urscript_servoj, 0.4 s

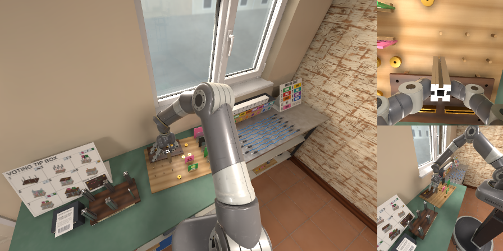R joints 0 48 26 96 -42 49 -74, 609 188 161, 0 0 -100, -19 98 0, 17, tips 0 -21 174, 30 103 173, 0 19 177, -30 104 172. Torso joints 869. Base. Camera 21 144 962, 71 -11 -70, -15 -99 0
servoj([0.0025, 0.8450, 0.4513, 1.6754, -0.7355, 0.8602, -1.2898])
rq_move(227)
set_thumb([0.000, -0.021, 0.174])
set_index([0.030, 0.103, 0.173])
set_middle([0.000, 0.019, 0.177])
set_ring([-0.030, 0.104, 0.172])
set_torso([0.869])
set_base([0.000, 0.000, 0.0000])

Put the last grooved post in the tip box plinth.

servoj([-0.0334, 0.7691, 0.5038, 1.7386, -0.7362, 0.8961, -1.2242])
rq_move(251)
set_thumb([0.000, -0.002, 0.166])
set_index([0.030, 0.108, 0.170])
set_middle([0.000, -0.012, 0.162])
set_ring([-0.030, 0.101, 0.174])
set_base([0.000, 0.000, 0.0001])
